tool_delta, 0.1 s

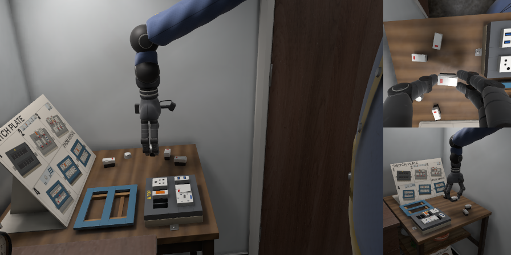R -147 472 999, -1 100 1, -2 1 -100, 39, tips 0 -31 176, 15 31 178, -15 31 178. Base. Camera 567, -1 38 93, 100 3 0

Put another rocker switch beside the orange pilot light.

R510551498499501463485t500505499i500496499m500496499 B500500500
